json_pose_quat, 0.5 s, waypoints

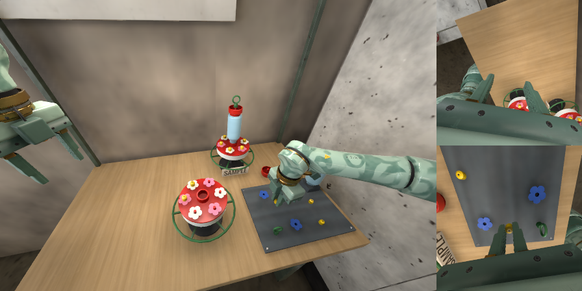R 449 -211 67, 0 0 -100, -95 -31 0, 14. L 378 339 317, 1 0 -100, 95 -32 1, 60. Base. Head 0 38. Camera 159 0 541, 79 0 -61, 0 -100 0
{"right": {"position": [0.449, -0.211, 0.067], "rotation": [0.001, -0.810, 0.587, 0.001], "gripper": 0.014}, "left": {"position": [0.378, 0.339, 0.317], "rotation": [0.004, 0.811, 0.585, 0.005], "gripper": 0.060}, "base": [0.000, 0.000, 0.000], "head": [0.000, 0.661]}

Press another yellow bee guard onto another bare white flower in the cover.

{"right": {"position": [0.405, -0.055, 0.164], "rotation": [0.001, -0.807, 0.591, 0.001], "gripper": 0.000}, "left": {"position": [0.379, 0.340, 0.316]}, "head": [-0.003, 0.661]}
